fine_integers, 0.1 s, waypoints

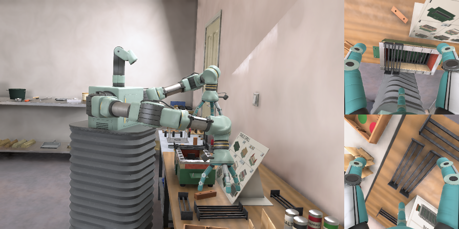R 646 -277 106, 13 -28 -95, -40 86 -31, 142, tips 0 -88 144, 76 44 143, -75 44 144. L 466 219 310, 0 0 -100, 88 -48 0, 142, tips 0 87 143, 76 -44 143, -76 -44 144. Base. Camera 829 -1363 517, -34 93 -12, 94 35 4
64564,-27651,10629,-6580,29642,-4743,14210,0,-8763,14356,7556,4373,14333,-7532,4379,14372,46600,21935,30976,-26989,-16054,11,14210,0,8716,14314,7573,-4397,14329,-7575,-4394,14392,0,0,0

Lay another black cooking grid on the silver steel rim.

64595,-27642,6807,-6577,29717,-4640,14210,0,-8730,14400,7570,4386,14359,-7559,4407,14354,46614,21972,30929,-27054,-16081,-37,14210,0,8709,14317,7575,-4413,14391,-7599,-4417,14377,17,3,1
